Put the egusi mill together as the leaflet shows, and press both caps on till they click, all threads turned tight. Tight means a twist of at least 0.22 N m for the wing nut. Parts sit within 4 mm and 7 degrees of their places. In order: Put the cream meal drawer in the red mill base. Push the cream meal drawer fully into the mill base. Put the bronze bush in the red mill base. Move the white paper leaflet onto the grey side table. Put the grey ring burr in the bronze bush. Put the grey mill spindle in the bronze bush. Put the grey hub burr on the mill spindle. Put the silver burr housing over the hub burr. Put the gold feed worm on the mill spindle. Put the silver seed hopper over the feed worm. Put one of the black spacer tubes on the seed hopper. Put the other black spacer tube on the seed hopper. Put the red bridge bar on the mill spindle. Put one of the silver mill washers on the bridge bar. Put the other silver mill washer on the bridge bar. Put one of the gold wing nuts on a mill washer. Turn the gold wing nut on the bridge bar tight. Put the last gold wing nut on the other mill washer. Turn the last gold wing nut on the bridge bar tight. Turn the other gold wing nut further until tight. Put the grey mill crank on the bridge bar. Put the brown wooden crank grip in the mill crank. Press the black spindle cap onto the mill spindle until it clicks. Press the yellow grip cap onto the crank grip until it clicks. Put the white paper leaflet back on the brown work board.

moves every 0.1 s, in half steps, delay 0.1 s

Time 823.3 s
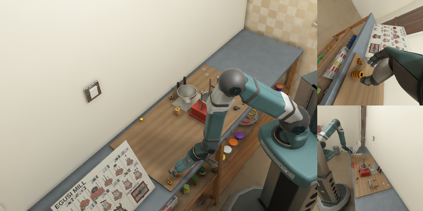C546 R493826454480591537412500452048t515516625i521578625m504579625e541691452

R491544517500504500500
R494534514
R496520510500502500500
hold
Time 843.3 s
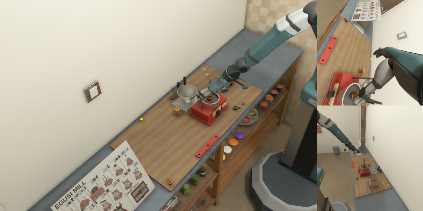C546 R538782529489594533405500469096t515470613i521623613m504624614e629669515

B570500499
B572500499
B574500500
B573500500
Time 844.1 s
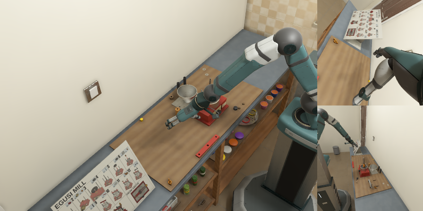C546 R496782485489594533405500469096t515470613i521623613m504624614e587669470

B565500500
B561500500
B556500500
B551500500
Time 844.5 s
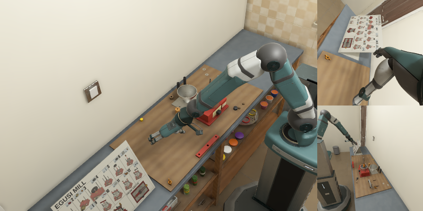C546 R478782465490594533405500469096t515470613i521623613m504624614e570669451

B545500500
B538500500
B531500499
B524500499
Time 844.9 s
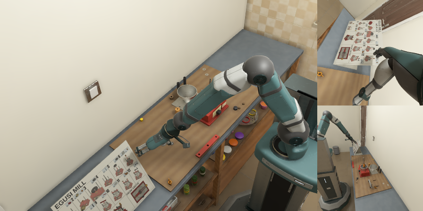C546 R464782451490594533405500469096t515470613i521623613m504624614e558669439

B517500500
B509500500
B503500498
B500500491
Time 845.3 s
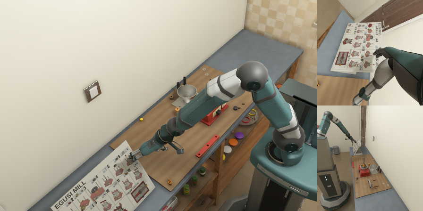C546 R461782448490594533405500469096t515470613i521623613m504624614e555669436

B499500480
R498500501 B500500467
B500500457
R501500502 B500500448
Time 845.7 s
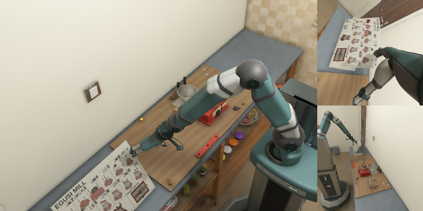C546 R462782458492594534403500476096t515470613i521623613m504624614e554669441

B500500440
R501500502 B500500433
B500500427
B500500423
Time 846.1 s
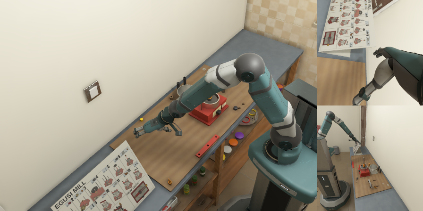C546 R467782485498594535400500494096t515470613i521623613m504624614e555669451

B500500420
B500500418
B500500418
R501500501 B500500420
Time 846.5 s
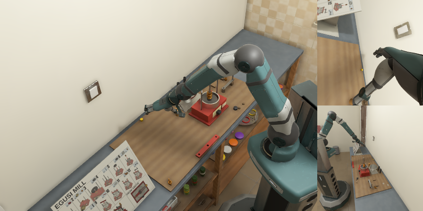C546 R481782517506594534402500518096t515470613i521623613m504624614e559669463

B500500424
B500500429
B500500435
B500500442
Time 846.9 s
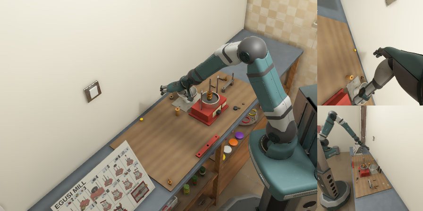C546 R501782543514594532408500539096t515470613i521623613m504624614e565669473

B500500450
R498500499 B500500460
B500500471
B500500482
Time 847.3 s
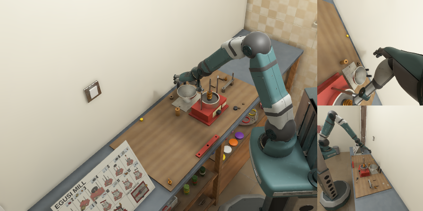C546 R516782556518594530414500551096t515470613i521623613m504624614e569669478

R501498498
R499498497
hold
hold
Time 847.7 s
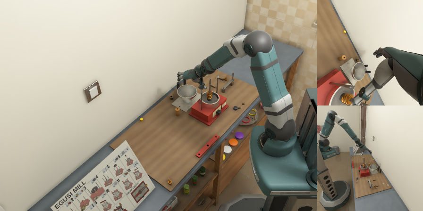C546 R518782558518594529415500553096t515470613i521623613m504624614e569669478

hold
R492502527500502500500
R485504558500504500500
R475512591500506500500
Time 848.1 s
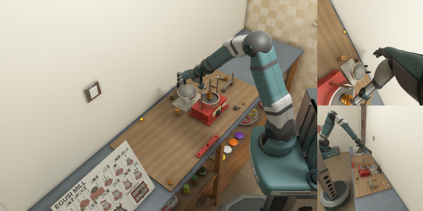C546 R517782561519594529416500554096t515470613i521623613m504624614e567671482

R470524608500506500500
R472554603502506501500
R478588588502504501500
R486608555
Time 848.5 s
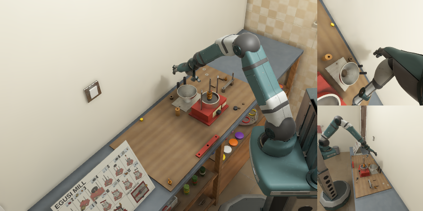C546 R511790582520594528418500557096t515470613i521623613m504624614e560686497

R493610523
R499588504
R501562498
R500532500
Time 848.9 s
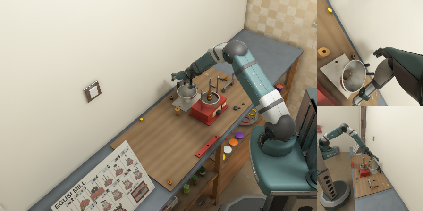C546 R510812587520594528418500558096t515470613i521623613m504624614e556698505

hold
hold
hold
hold
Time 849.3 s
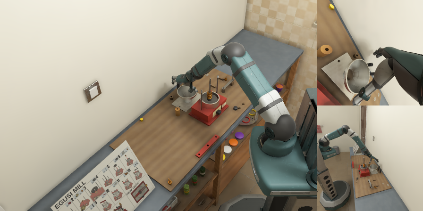C546 R510813587520594528418500558096t515470613i521623613m504624614e556699506

hold
hold
R502520505499502502500
R507540511499504502500
R510550514498504499500
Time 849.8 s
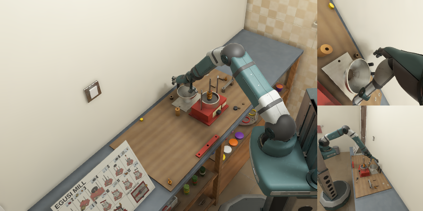C546 R510817588520594528419500559096t515470613i521623613m504624614e555702508

R511548515500504500500
R510542512
R507534509
R502520505
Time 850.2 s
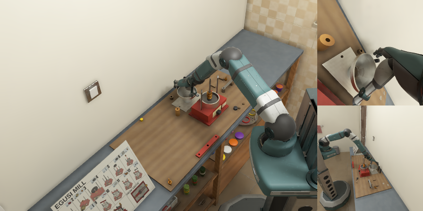C546 R513826591520594527420500560096t515470613i521623613m504624614e555709511

R502508501
hold
hold
hold
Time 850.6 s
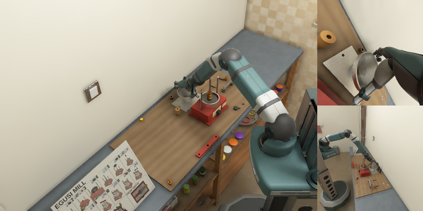C546 R513827591520594527420500560096t515470613i521623613m504624614e555710512

hold
Rt500505503i500496504m500495504
hold
Ri500495504m500495504
Ri500493505m500495504
Rt500501500i500493504m500495503
